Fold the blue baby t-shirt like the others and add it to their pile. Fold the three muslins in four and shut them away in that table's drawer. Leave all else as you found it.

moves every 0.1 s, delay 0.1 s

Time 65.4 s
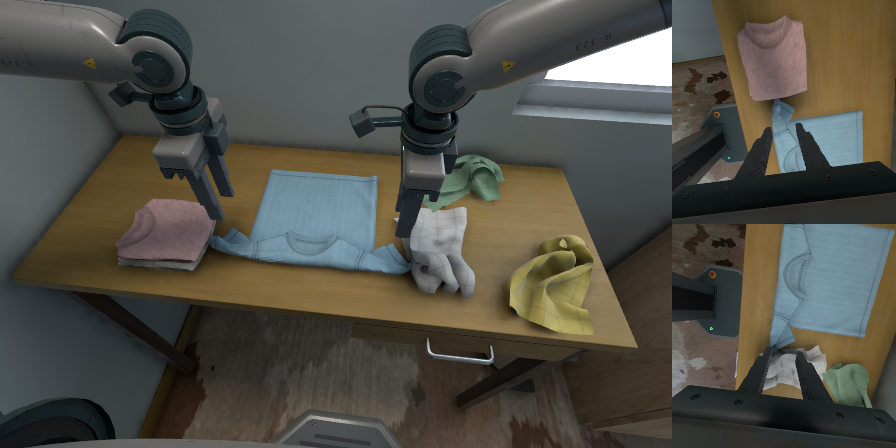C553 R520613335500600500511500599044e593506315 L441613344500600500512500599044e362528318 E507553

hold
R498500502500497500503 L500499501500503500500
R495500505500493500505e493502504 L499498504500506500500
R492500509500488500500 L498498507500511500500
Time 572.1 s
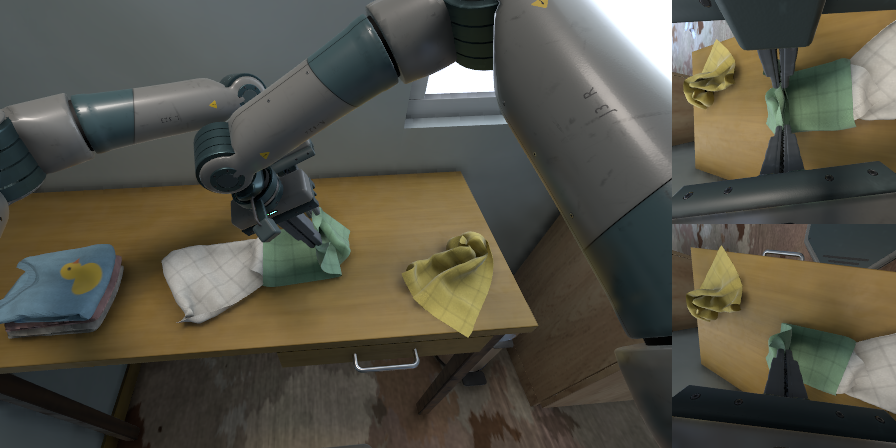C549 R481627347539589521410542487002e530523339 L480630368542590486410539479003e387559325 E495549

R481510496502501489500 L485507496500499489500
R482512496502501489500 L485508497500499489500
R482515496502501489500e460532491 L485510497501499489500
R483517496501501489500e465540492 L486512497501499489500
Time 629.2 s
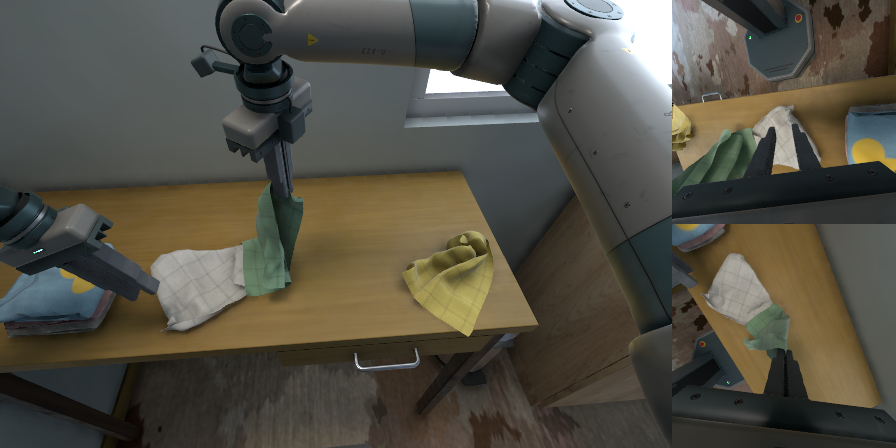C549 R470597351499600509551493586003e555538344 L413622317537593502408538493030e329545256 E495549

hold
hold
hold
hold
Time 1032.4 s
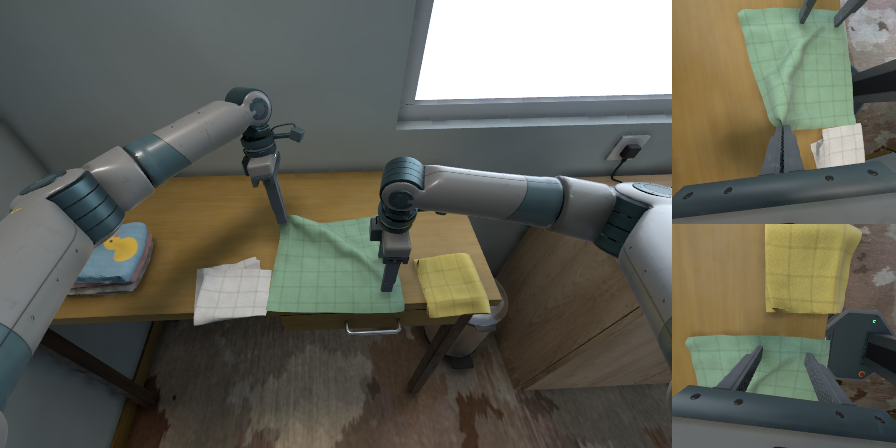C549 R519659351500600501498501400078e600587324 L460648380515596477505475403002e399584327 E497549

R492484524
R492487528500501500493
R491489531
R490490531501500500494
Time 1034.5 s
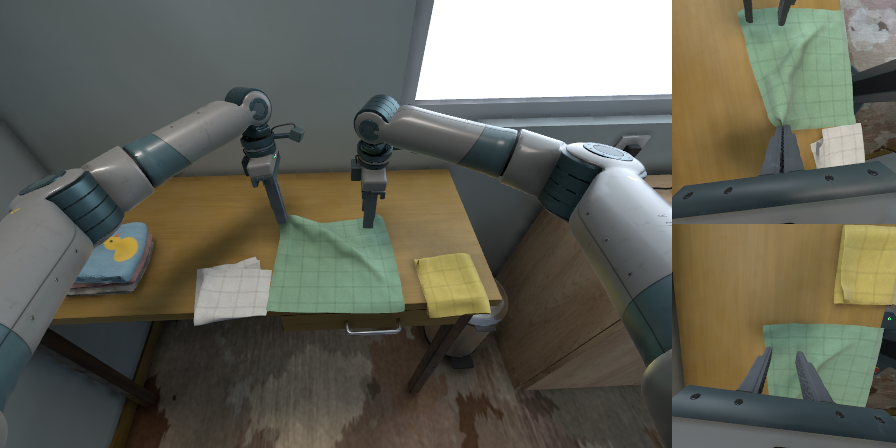C549 R512650384500600501499501400044e582579335 L460648380515596477505476403002e399584327 E497549

R519512511500493500497
R517515510500493500500
R514517508501494500500
R510519505501495500500
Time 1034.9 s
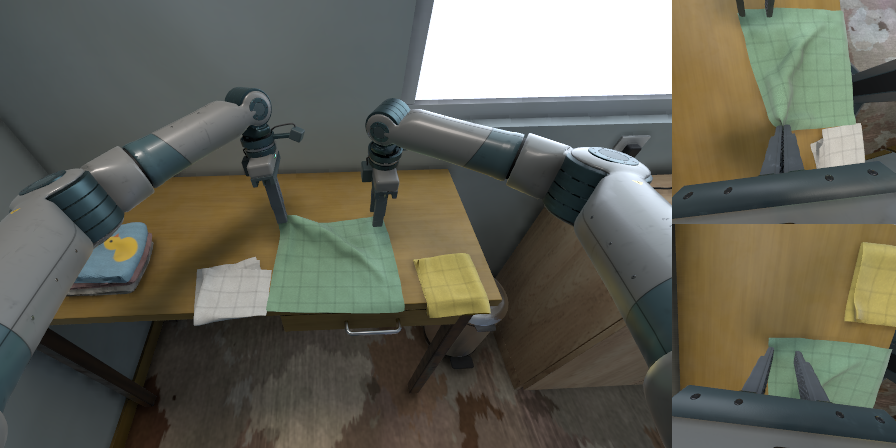C549 R517655387500600500507500400038e583580334 L460648380515596477505476403002e399584327 E497549

R506519503501495500500
R503517501
R501514500
R500508499
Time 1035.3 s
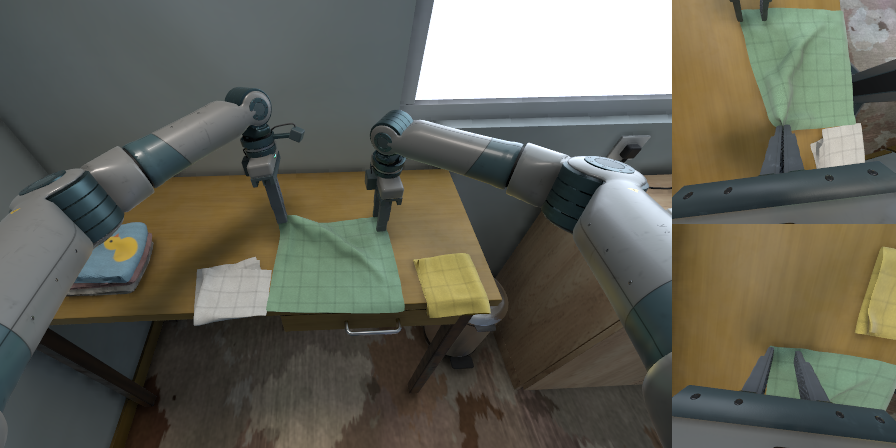C549 R520661389500600501511501401038e584583333 L460648380515596477505476403002e399584327 E497549

R500503499500500500492
R500502498
R500502498500500500497
R500502497
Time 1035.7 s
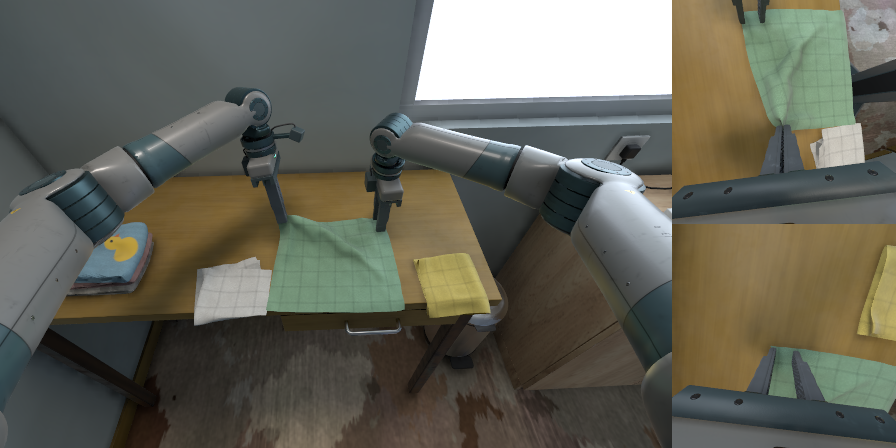C549 R520662389500600500512500401028e583584333 L460648380515596477505476403002e399584327 E497549

R500502497501500500495
R500502496
R500502496500501500495
R500503496
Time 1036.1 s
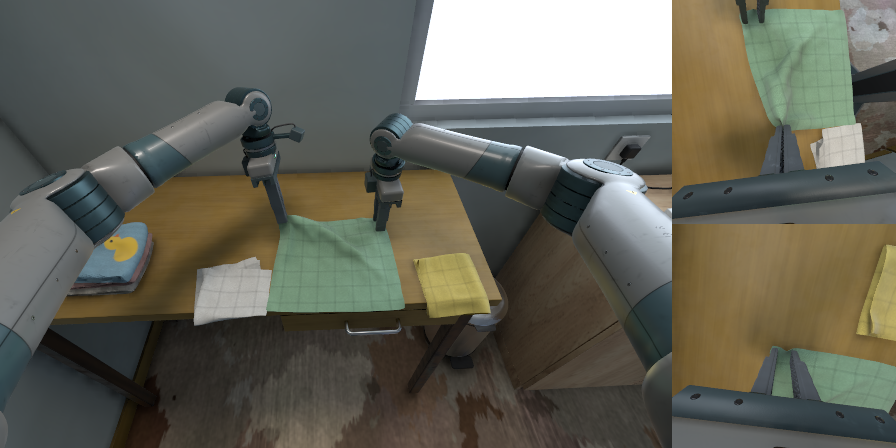C549 R520662388500600501512501401019e584584333 L460648380515596477505476403002e399584327 E497549

R501503496500500500497
R501502495
R501502495500500500495
hold
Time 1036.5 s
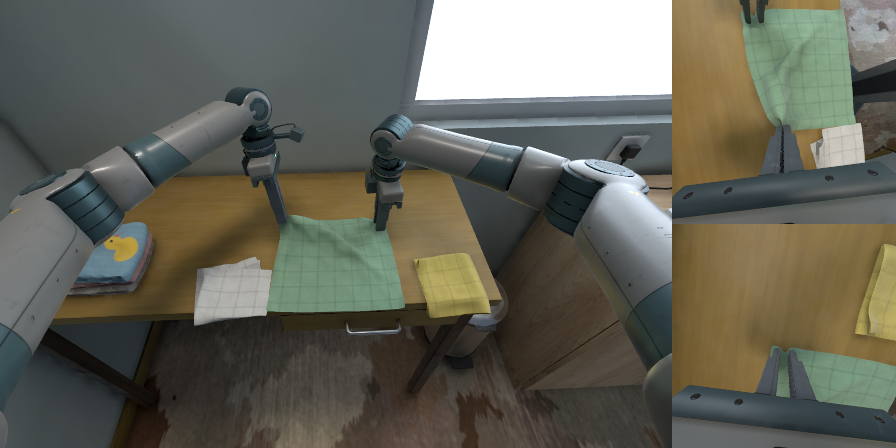C549 R520662388500600501512501401011e585584332 L460648380515596477505476403002e399584327 E497549

R500503496500500500495
R500502495500500500495
R501502494500500500495
hold
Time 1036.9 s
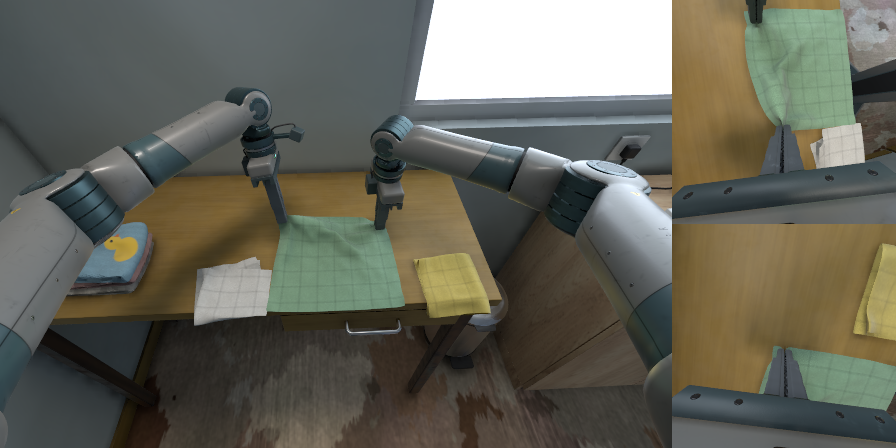C549 R520662387500600501512501401000e585584332 L460648380515596477505476403002e399584327 E497549

hold
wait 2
R501500497499501500500
R501497497498501500500
R501494497497501501500
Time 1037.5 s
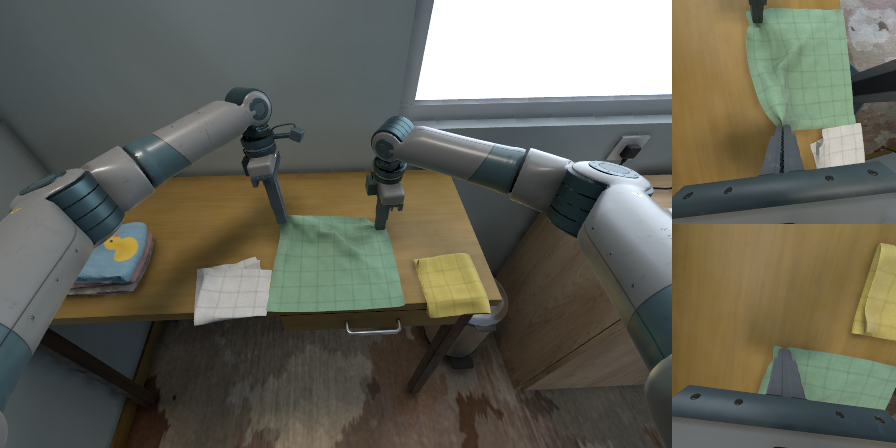C549 R520662386500600501512501401000e586584332 L460648380515596477505476403002e399584327 E497549

R501490498497502501500
R501488498496502501500
R501487498496502501500
R501488498497501501500
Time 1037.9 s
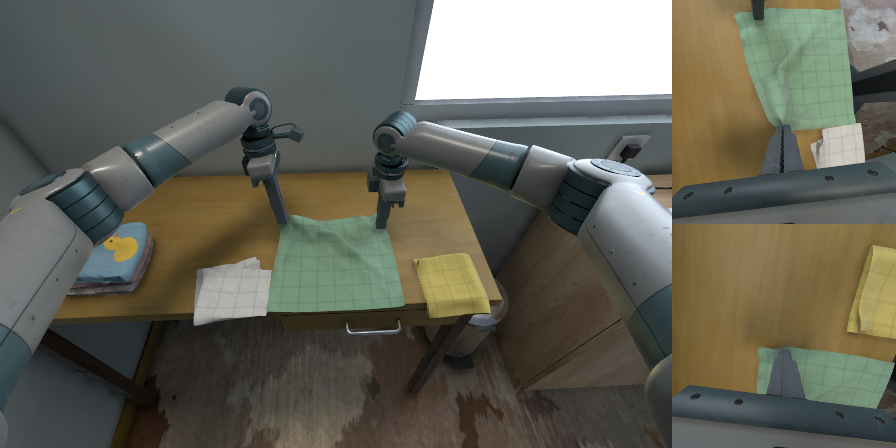C549 R520660385499600497510497400000e586583332 L460648380515596477505475403002e399584327 E497549

R501490498498501501500
R501493498498501501500
hold
hold
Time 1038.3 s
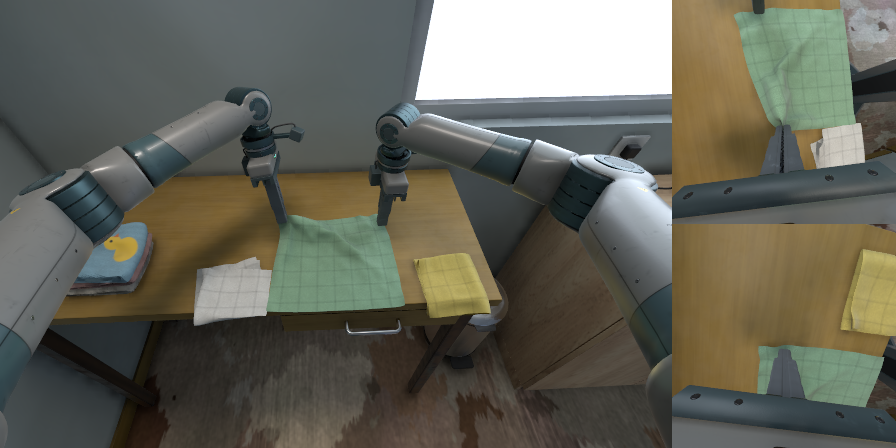C549 R521657385498600494508494401000e586582332 L460648380515596477505476403002e399584327 E497549

hold
R498500502504498498524
R495502506508496497540e494497503
R492504510507497497540
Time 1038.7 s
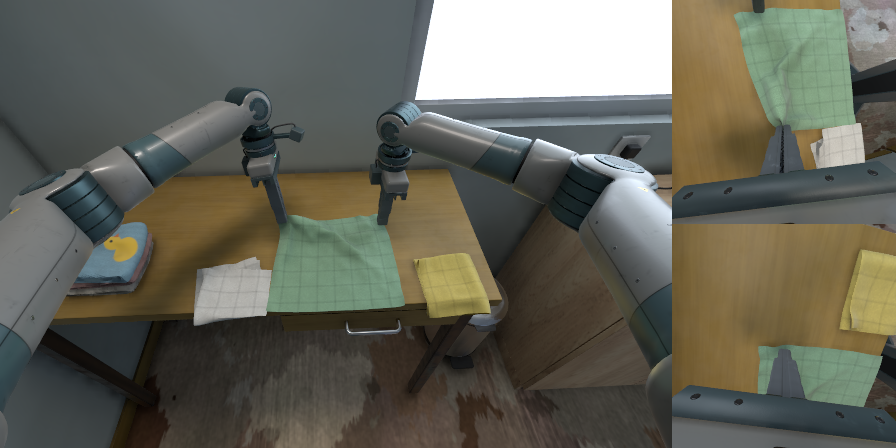C549 R521656385498600494508495401000e586582332 L460648380515596477505476403002e399584327 E497549

R492505512504498498540
R493506509502499499540
R497507505501500500540
R499507500501500500534
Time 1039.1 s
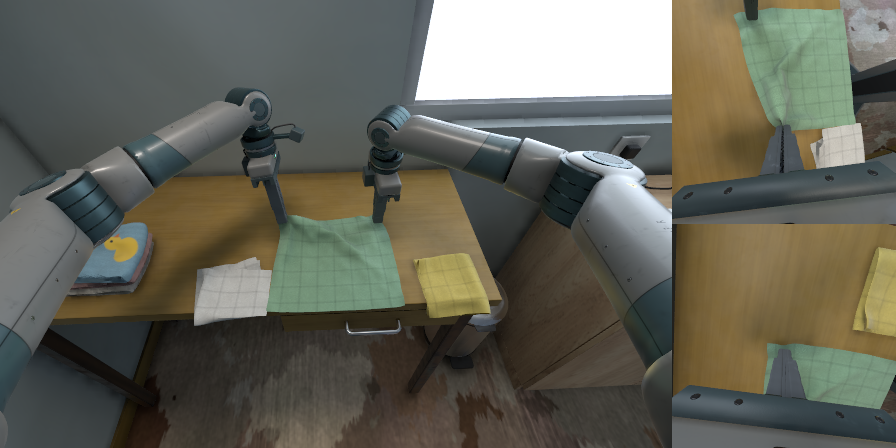C549 R518658389501600500512500401012e582582334 L460648380515596477505476403002e399584327 E497549

R500507499
R500508498
R500508499
R500506499
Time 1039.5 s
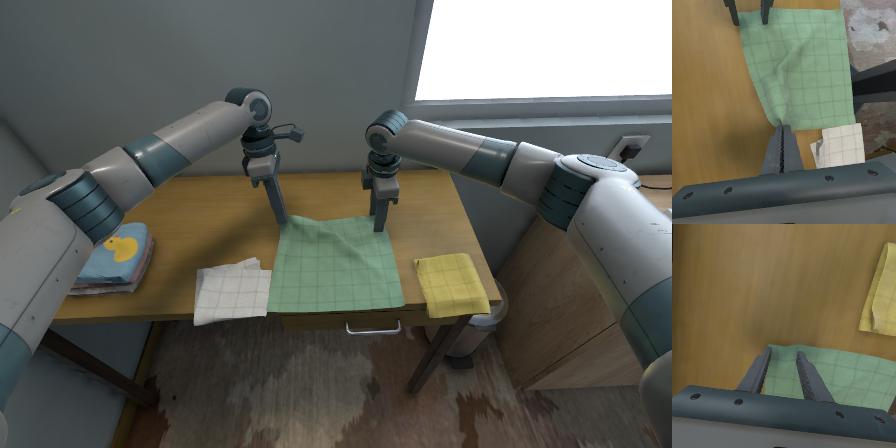C549 R518661390501600501512501401046e582583333 L460648380515596477505476403002e399584327 E497549

R500503499500500500492
hold
R500503498500500500490
R500503497
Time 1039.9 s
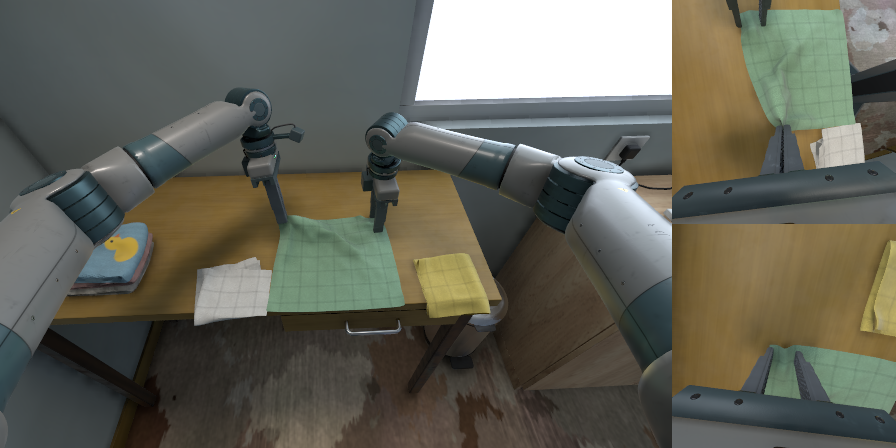C549 R518662390501600501512500401039e581584334 L460648380515596477505476403002e399584327 E497549

R500503497501500500494
R501503496
R501503496500500500496
R501503495
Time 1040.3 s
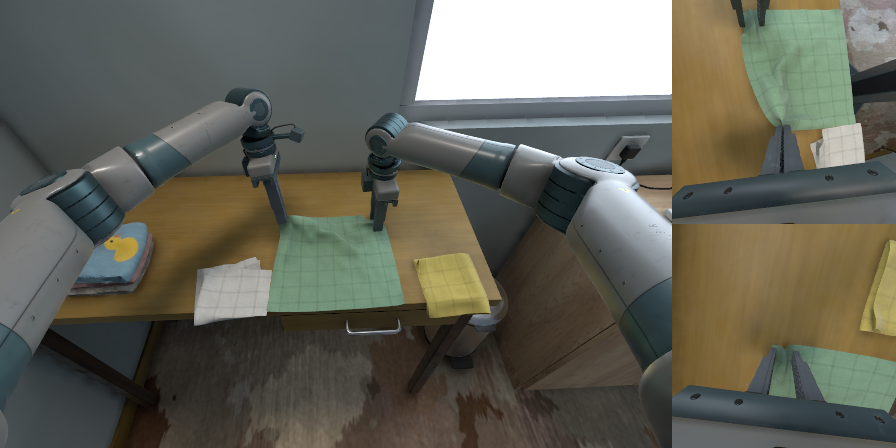C549 R518662389501600501512501401029e582584333 L460649380515596477505476403002e399584327 E497549

R501503496500500500495
R501503495
R501503496500500500495
R501503495
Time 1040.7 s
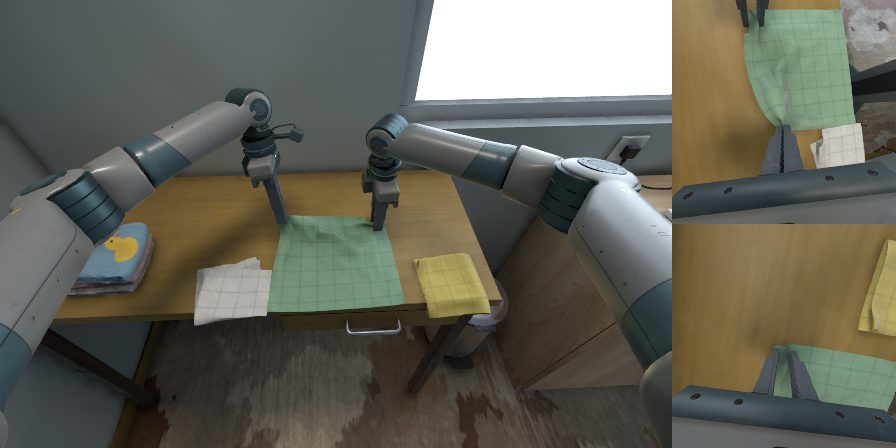C549 R518662388501600501512501401020e582584333 L460649380515596477505476403002e399584327 E497549

R501503496500500500495
R501503495
R501503496500500500495
R501503495500500500495
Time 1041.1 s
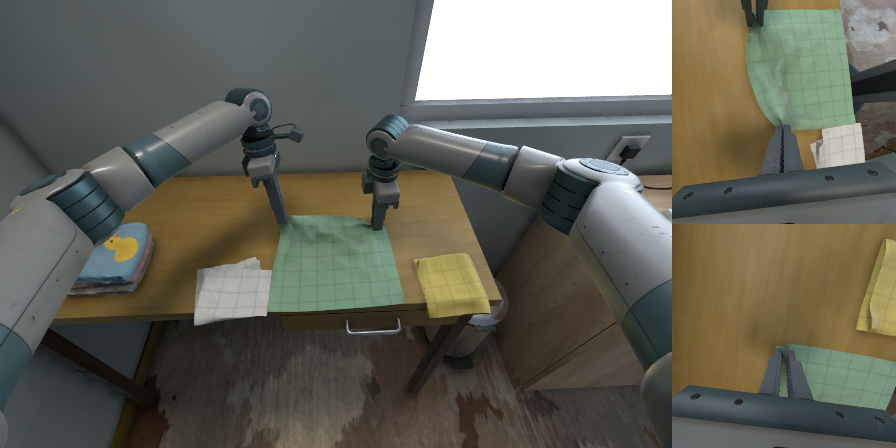C549 R518662388500600501512501401010e583584333 L460648380515596477505476403002e399584327 E497549

R501503495
R501503495
hold
hold
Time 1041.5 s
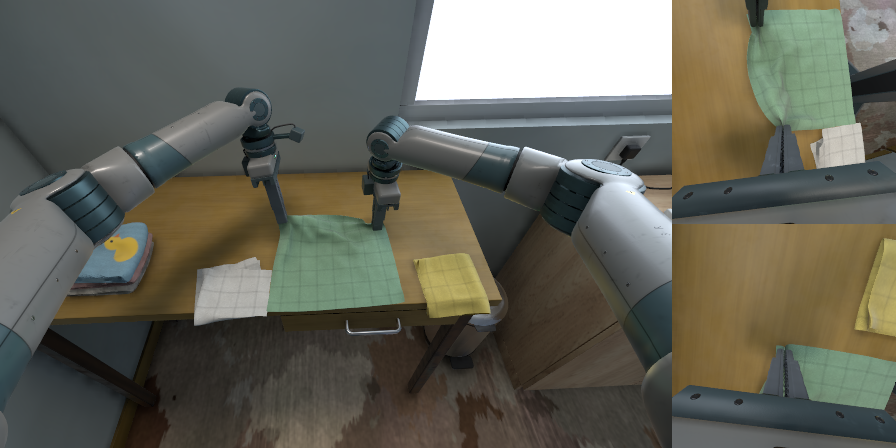C549 R518662387500600501512501401004e584584333 L460648380515596477505476403002e399584327 E497549

hold
R502499496499501501500 L500499498501500500500
R502494495498502502500 L499498496503500500500
R503487494497503503500 L498498493505500500500e488499497
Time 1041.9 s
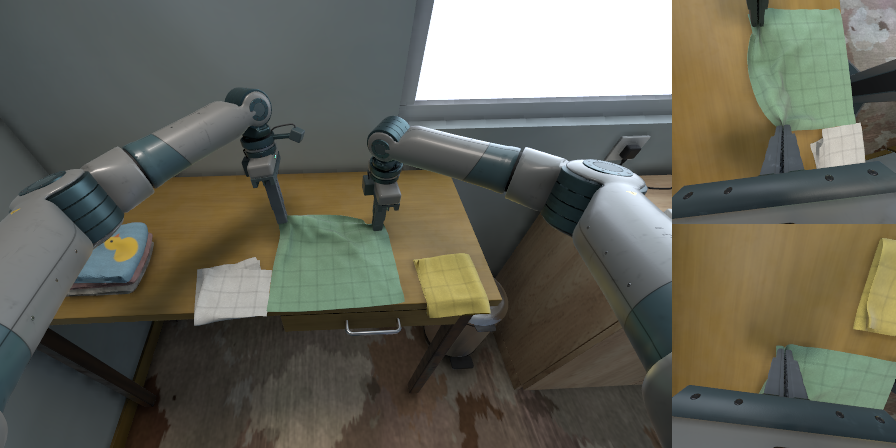C549 R518662386500600501511501401002e584584332 L460648380515596477505476403002e399584327 E497549

R503480493497503503500 L498497491506500500500
R503478491496504504500 L497497489507500500500
R503479489496504504500 L498497487507500500500
R503482488498503504500 L498498486508500500500
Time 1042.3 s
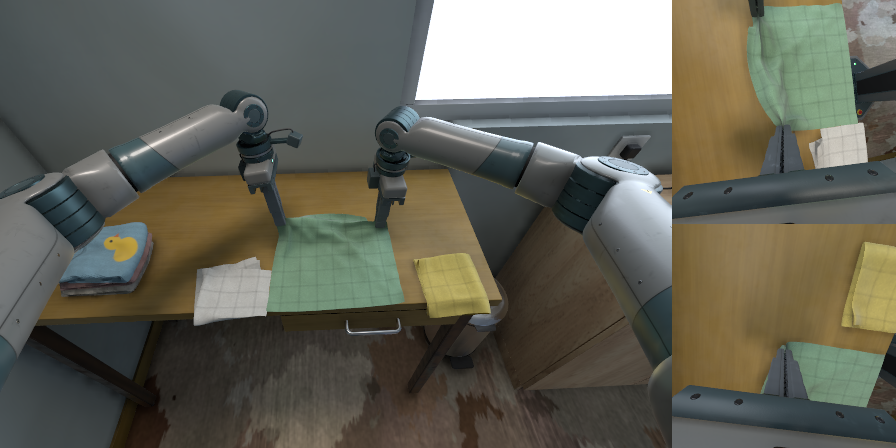C549 R519656384496600497507497400002e587583332 L459648377515598485506484401002e393584324 E497549

R502484486500502504500 L499497486508500500500
R503485484504502503500 L499497484510500500500
R502487482507501502500e522496491 L500496483511500501500
R503488479509500502500 L499497481511500501500
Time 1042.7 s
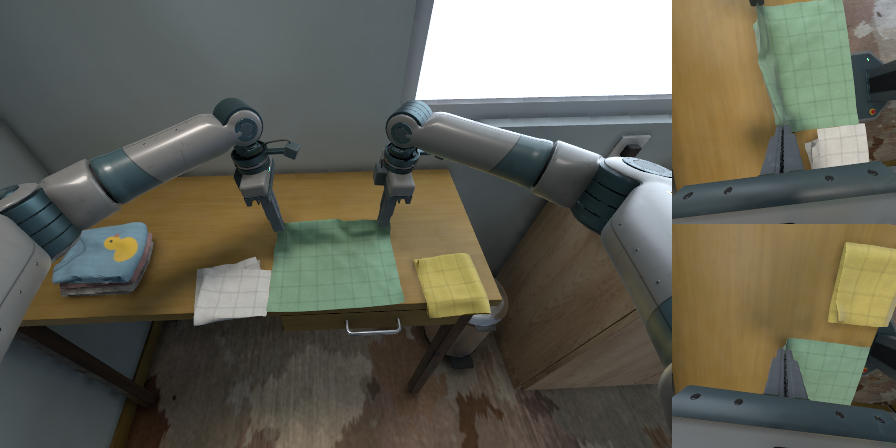C549 R520651379492600499505499400002e593581330 L458647372515599496506495400002e385585320 E497549

R502489478510500501500 L499496481511500501500
R502491476510500501500 L500496480511500500500
R501493475509500501500 L500496480511500500500
R501495477508500501500 L500497482509500500500
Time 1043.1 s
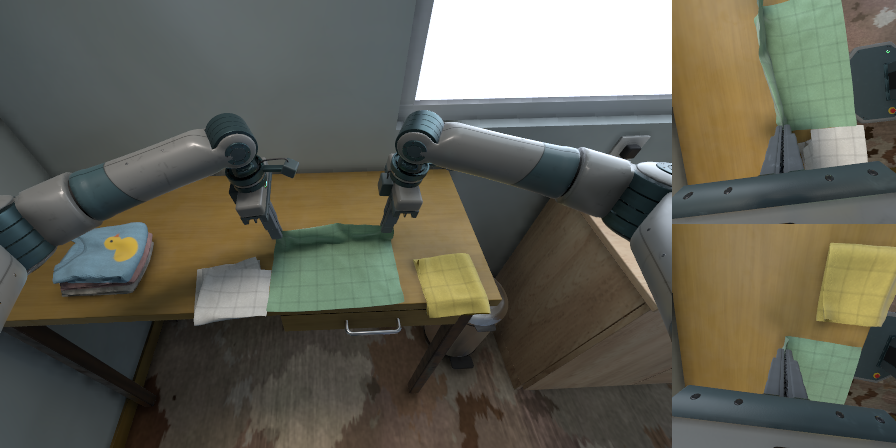C549 R521648372490599511504511401002e602580326 L458646366514599509506508401002e378587316 E497549

R501497481506500501500 L500497485507500500500
R501498488 L500498490
L500499495502501500500
hold
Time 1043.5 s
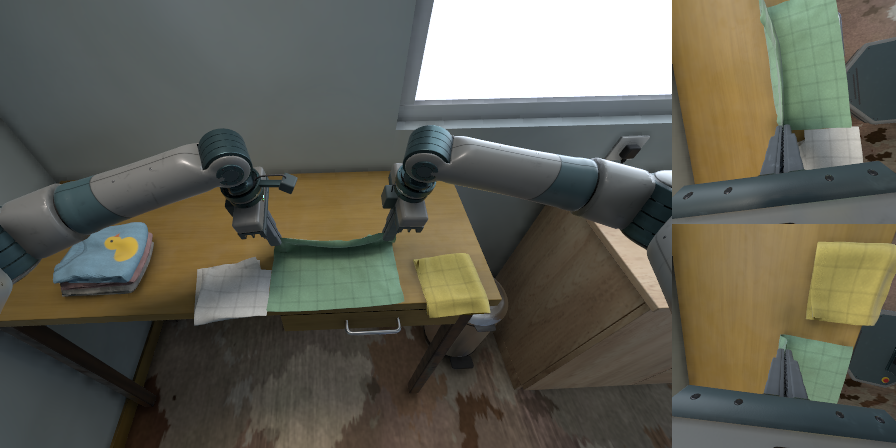C549 R521647367489598518504518402002e607581323 L458645362514598517506516401002e374588313 E497549

L500499499
hold
hold
hold
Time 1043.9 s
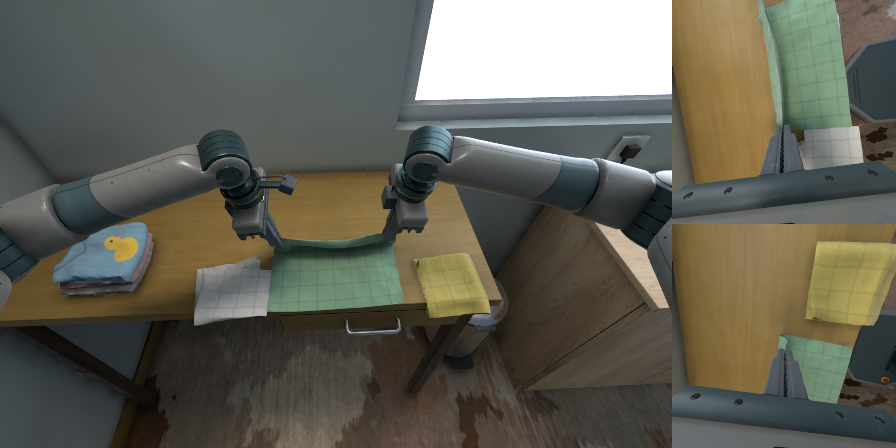C549 R521647367489598517504518402002e607581322 L458645362514598517505516401002e373588313 E497549

hold
L500499499501500500500
hold
R500499500 L500500500
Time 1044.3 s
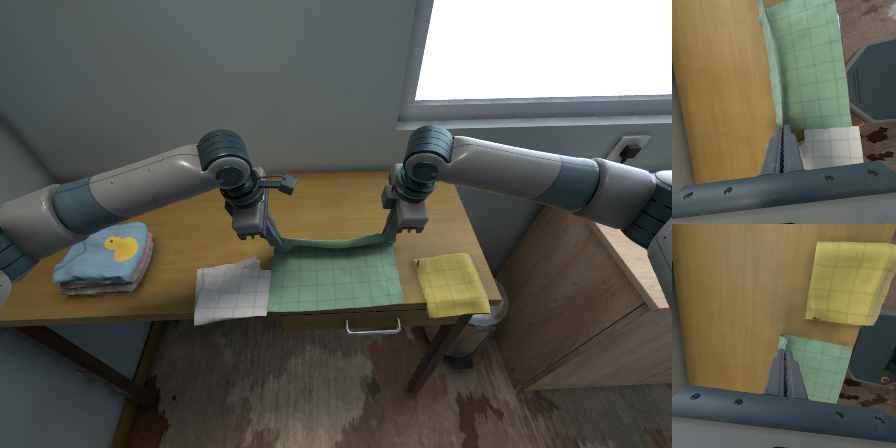C549 R521647367489598517504518402002e607581322 L458645362514598517505517402002e373588313 E497549

R501499501 L501500502 B498501500
R503499504 L502499504 B496503500
R504499506 L504498506 B493504500
R505499508 L505498508 B492505500
